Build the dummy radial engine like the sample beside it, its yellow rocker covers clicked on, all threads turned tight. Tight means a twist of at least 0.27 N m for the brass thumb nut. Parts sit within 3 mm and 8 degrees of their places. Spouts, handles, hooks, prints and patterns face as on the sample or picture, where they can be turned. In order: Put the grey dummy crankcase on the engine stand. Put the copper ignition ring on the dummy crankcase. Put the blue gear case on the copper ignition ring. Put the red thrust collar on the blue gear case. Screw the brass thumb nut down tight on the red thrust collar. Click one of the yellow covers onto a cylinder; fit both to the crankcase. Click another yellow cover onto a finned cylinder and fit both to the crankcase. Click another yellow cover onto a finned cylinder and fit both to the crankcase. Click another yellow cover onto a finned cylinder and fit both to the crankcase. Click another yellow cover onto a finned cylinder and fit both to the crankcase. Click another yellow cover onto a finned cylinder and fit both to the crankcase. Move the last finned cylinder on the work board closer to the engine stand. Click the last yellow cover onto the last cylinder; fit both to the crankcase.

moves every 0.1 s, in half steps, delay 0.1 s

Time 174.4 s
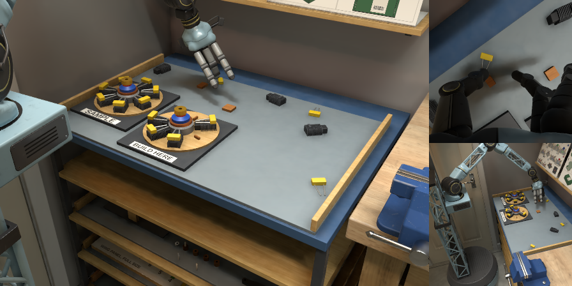C533 R498658619538592513532500405048t500463676i530625657m500535678r470625657e395528554

R524516553504504491500
R518508531
R510504513
hold
hold
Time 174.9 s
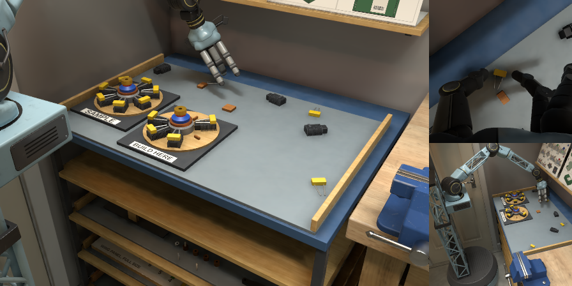C533 R502660627541590513530500405048t500463676i530625657m500535678r470625657e395537558

hold
hold
R500516500
R500532500
R499542498500498500500
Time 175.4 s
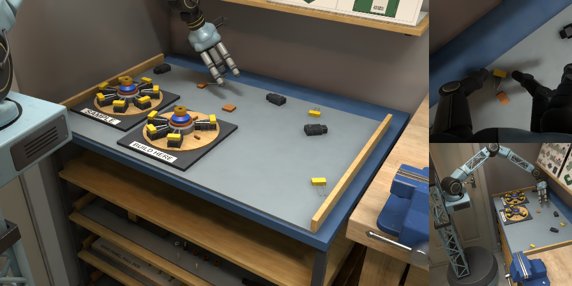C533 R502663627541590513530500405048t500463676i530625657m500535678r470625657e395538559

R499536498
R499526498
R500518500
R500510500
R500504500
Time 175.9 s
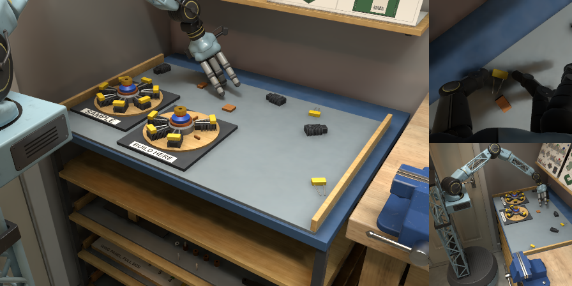C533 R502670627541590514531500405048t500463676i530625657m500535678r470625657e397542560

hold
R500502500
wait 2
Rt500502500m500498500
Rt500505500m500495500
hold
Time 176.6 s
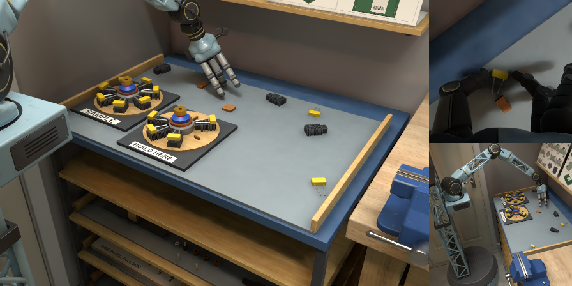C533 R502670627541590514531500405047t500463676i530625657m500534678r470625657e397542560

Rt500505500m500495500
Rt500505500m500495500
Rt500505500m500495500
Rt500505500m500495500
Rt500502500m500499500
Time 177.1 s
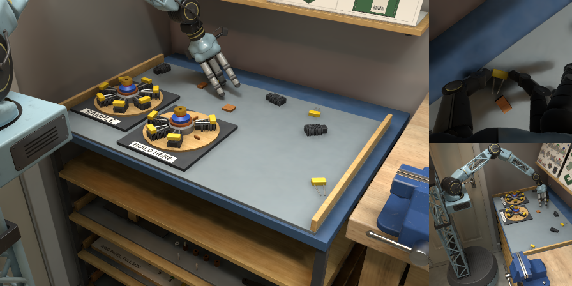C533 R502670627541590514531501405035t500469676i530625657m500527678r470625657e397542560

Rt500503499i500499501m500496499r500499501
Rt500506498i500494505m500491497r500494505
R502500499t500508497i500493506m500488496r500493506
R500492500i500492506r500492506
R500484500t500506499i500492506m500492498r500492506
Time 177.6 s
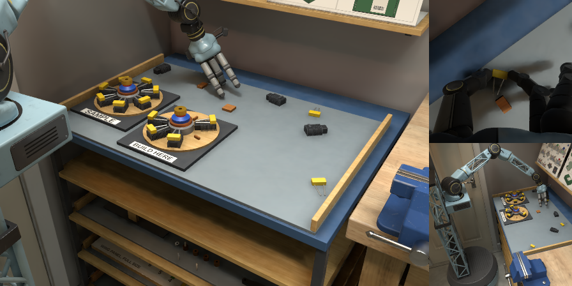C533 R502670627541590514531500405032t500471675i530618662m500525678r470618662e397542560

R500468500t500503500i500492506m500495499r500492506
R499460498i500492505r500492505
R489454502500496500500i500492505r500492505
R476458503500490500500i500495503r500495503
R456472505499480498500
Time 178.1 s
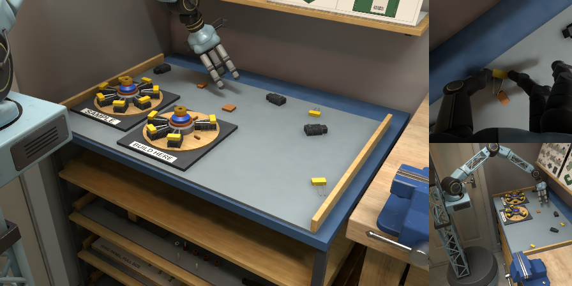C533 R499660627541590515534501406033t500470676i530607670m500526678r470607670e395534557

R438486504499470498500t500504499
R417496509500462500500t500505498i500498501m500493498r500498501
R410498509501460502500t500506498i500496502m500492497r500496502
R418506507501464502500i500493504m500490497r500493504
R434512506498470501500t500507498i500493504m500489497r500493504
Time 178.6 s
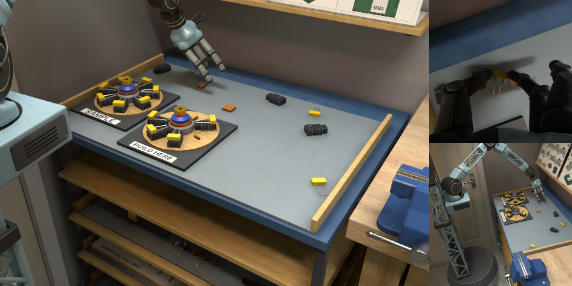C533 R480659629535590527561500421032t500471676i530603672m500526678r470603672e394520550

R456520505498480501500i500493504m500488497r500493504
R474522504501488502500
R490520499t500508498i500496502r500496502
R500514500t500505499m500492498
R500516500t500503499i500502499m500495498r500502499
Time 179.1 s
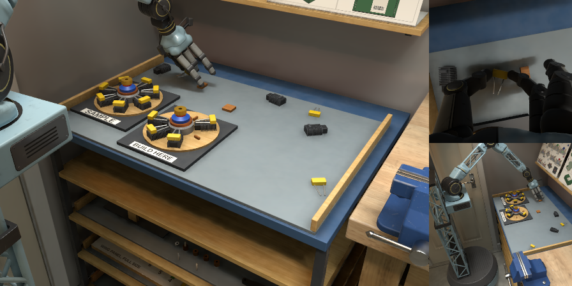C533 R474663630532590530569500427032t500471676i530596676m500525678r470596676e397519549

R500520500i500507497r500507497
R502524499i500509495r500509495
R502524499i500508496m500495499r500508496
R500520500
R500512500
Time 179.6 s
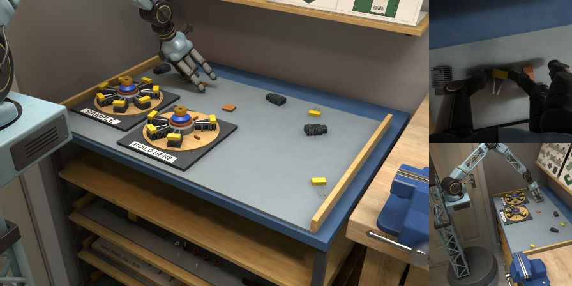C533 R474669630532590530569500427033t500470676i530605671m500526678r470605671e399522551

R500506500i500501499r500501499
R499506498t500504499m500493498
Rt500505499i500499500m500492498r500499500
Rt500506498i500495503m500491497r500495503
Rt500507498i500493504m500490497r500492504
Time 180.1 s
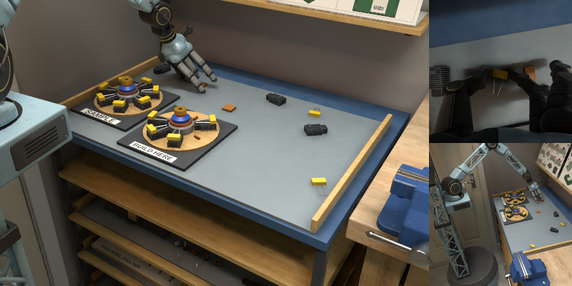C533 R474670630532590530569500427032t500470676i530605671m500526678r470606670e398523552

Ri500492504m500489496r500492505
R500502500501500502500t500506499i500496502m500491498r500494503
Rt500502499i500502499m500497499r500499501
Rt500499500i500505497m500501500r500501499
hold
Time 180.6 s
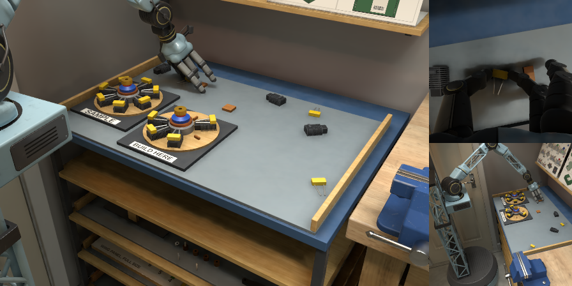C533 R474670630532590529569499427033t500470676i530601674m500526678r470605671e398523552

R500500500
Rt500499500m500500499
Rt500497500m500502500
Rt500495500m500505500
hold
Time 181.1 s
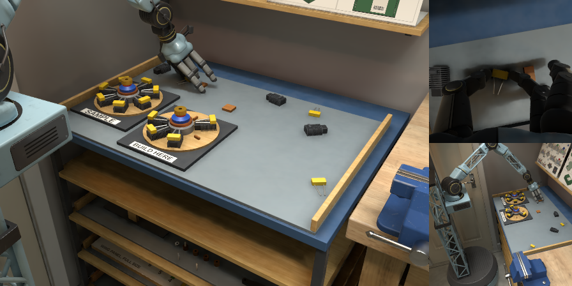C533 R474670630532590530569500427038t500467676i530603672m500529678r470606670e398523551

Rt500498500m500503500
hold
Rt500501500
R500500500
R500498500r500500501
R500498500498506504500
R501498502493512509500
R503500505489518513500r500501500
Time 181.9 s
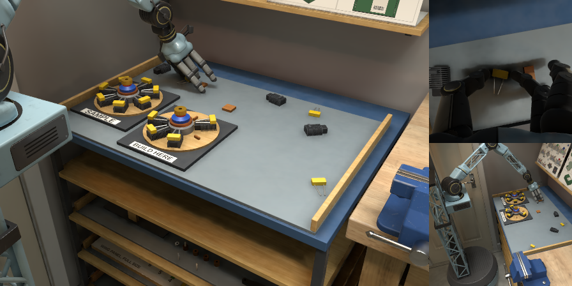C533 R474669630531591528567500426043t500466676i530603672m500532678r470607671e396524552

R503500505487520517500i500502500r500500499
R502498503489518516500i500510494m500501500r500508494
R501498502491514512500i500515490r500512491
R501500502494508506500i500515489r500514490
Ri500512491r500511491
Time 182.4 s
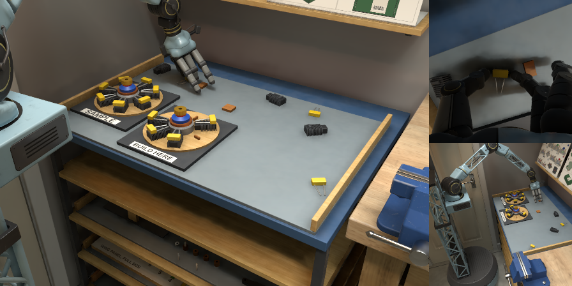C533 R474669631523596515555500417043t500466676i530614665m500532678r470615665e395530555

R500502500i500507494r500507494
R500502500i500504496
hold
R500502500r500501499
Rt500499500i500501499
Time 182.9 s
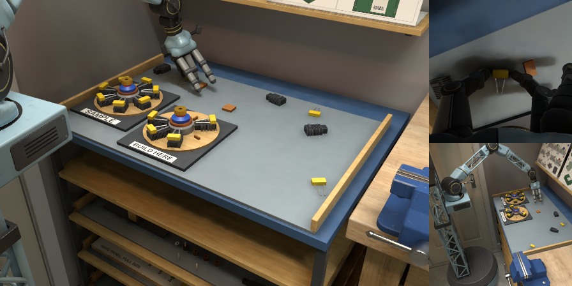C533 R474670631523596515555500416043t500466676i530624657m500532678r470624657e395531556

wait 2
Rt500503500i500501500m500497500
Rt500505500m500495500
hold
Rt500505500m500496500
Rt500505500m500496500
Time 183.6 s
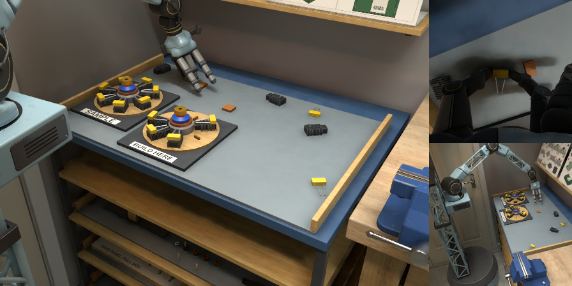C533 R474670631523596515555500416036t500469676i530625656m500528678r470624657e395531556

Rt500505500m500496500
Rt500501500m500499500
Rt500503499i500498501m500495498r500498502
Rt500506498i500495505m500490497r500493506
Rt500507497i500492506m500488496
R500496500i500492506m500490497r500492506
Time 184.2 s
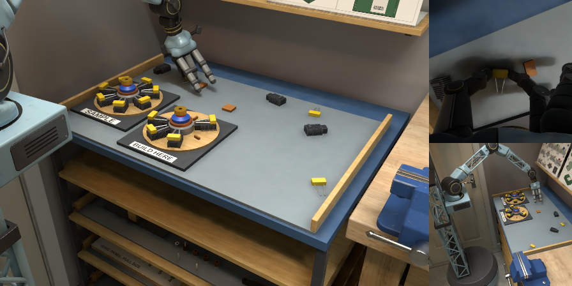C533 R474670631523596515555500416031t500471676i530621660m500525677r470619661e395531556

R500490500t500508498i500492506m500489497r500492506
R498476501i500492506r500492506
R497462502i500492505r500492505
R490446511500498500500t500505499i500492505m500493498r500492505
R480434521500494500500t500503499i500492505m500496499r500492505
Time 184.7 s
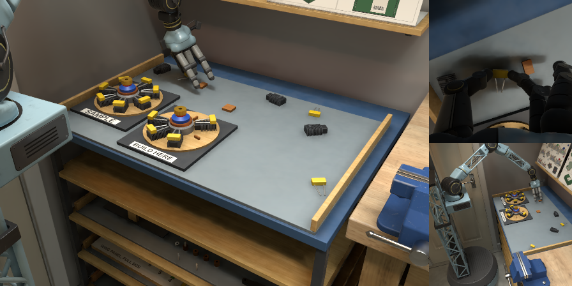C533 R473663632523596515555500417031t500471676i530608669m500525678r470608669e393527554

R464434537498490501500
R449442551498488501500i500498501r500499501
R437456563500484500500i500501499r500502499
R435470566500482500500
R438484564500482500500i500503498r500502498
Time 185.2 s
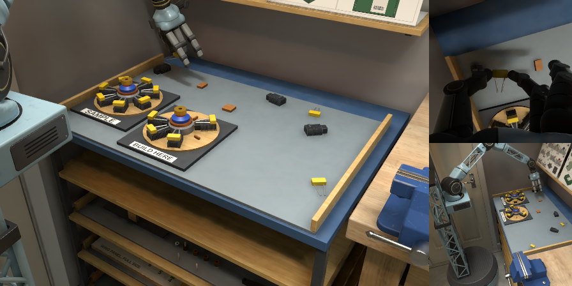C533 R460649645521596517565500424032t500471676i530604671m500526678r470605672e387524553

R446494558500484500500
R458500543501488502500
R471500526501492502500
R487500513t500504499m500494499
R494500506m500495499r500501500
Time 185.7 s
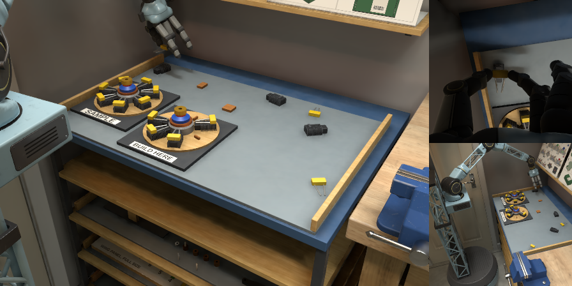C533 R450649655519596519572500430032t500471676i530606670m500526678r470606670e384528555

Ri500501500
hold
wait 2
R502514499
R502530499
R502546499
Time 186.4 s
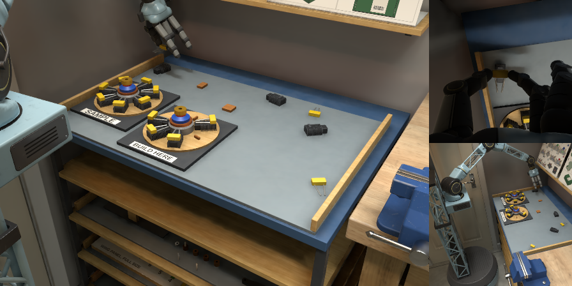C533 R450650655518596519572500430032t500471676i530607670m500526678r470607670e385529555

R501550502
R502548499
R500540500
R500524500
R499514498
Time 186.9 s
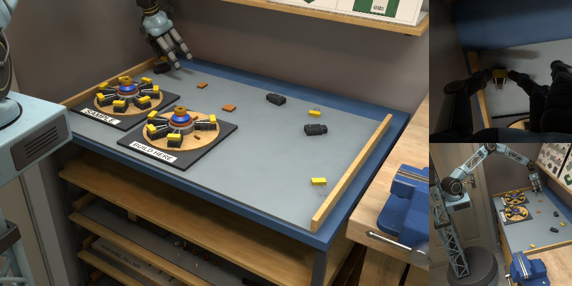C533 R450662655518596519572500430032t500471676i530607670m500526678r470607670e386535558

R502508499
R502508499
R502506499
hold
hold
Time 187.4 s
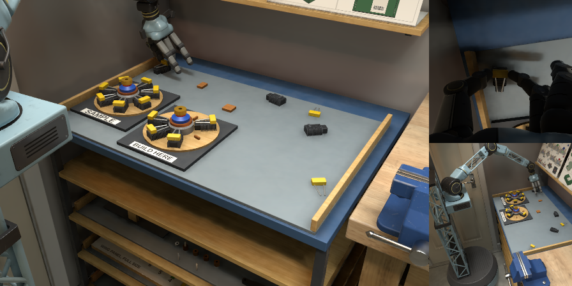C533 R451664655518596519572500430032t500471676i530607670m500526678r470607670e386536558

R500502500
hold
hold
Ri500499500m500493498r500499500
Rt500503499m500495498
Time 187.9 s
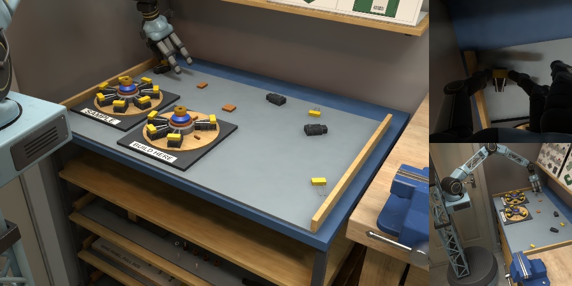C533 R451664655518596519572500430032t500471676i530607670m500526678r470607670e386536558

Rt500505499i500501500m500492498r500501499
Rt500510497i500500501m500485495r500501500
Rt500514496i500495503m500480493r500496502
R500502500i500496502r500492504
R500504500i500497502
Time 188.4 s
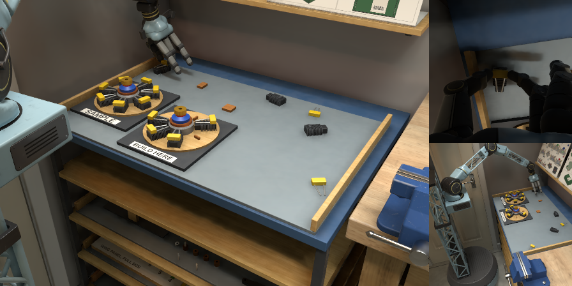C533 R450664655518596519572500430030t500472676i530603672m500525677r470603672e386536558

R500508500t500515495i500496502m500478492r500493504
R500512500t500517494m500474490r500495503
R500518500t500520493i500497501m500470488r500496502
R500520500t500523491i500497501m500466485
R501522497t500525490i500496501m500462483r500498501
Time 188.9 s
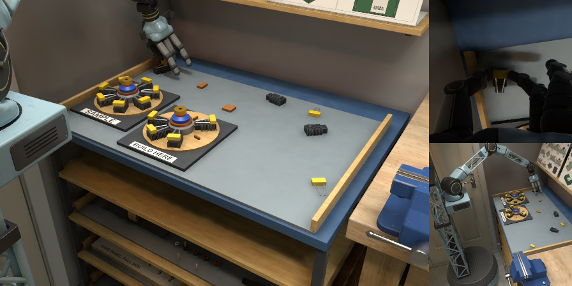C533 R450665655519596520572500430029t500473675i530599674m500525677r470596676e386537559

R501524497t500527489i500496502m500458480
Rt500527489i500497501
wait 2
R501514497t500523491m500464484
R501502497t500520493m500468487
R501482497t500518494m500471489
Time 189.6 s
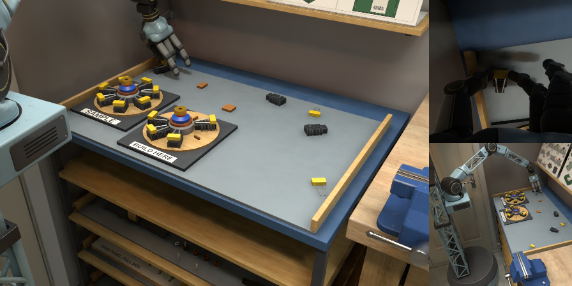C533 R450665655519596520572500430029t500473675i530594676m500525677r470595676e386537558

R501456495t500517495m500473490
R503430482500494500500t500514495i500499501m500477492r500499500
R506424464500488500500t500509498i500498501m500486496r500498501
R513438436500480500500t500506499m500490498r500499500
R516458414500472500500t500508498i500499500m500488497
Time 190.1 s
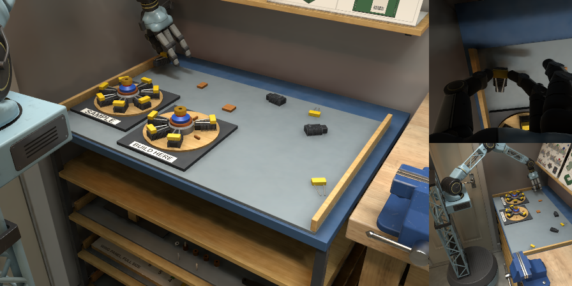C533 R451652650518596520575500434030t500472675i530594677m500525677r470593677e387522552

R518478397500466500500t500510497i500501500m500486496r500501499
R520490388498464501500t500512496m500484494
R521498386498464501500t500513496m500482494
R522498385498464501500t500514496m500480493
R522498387498464501500t500515495m500479492
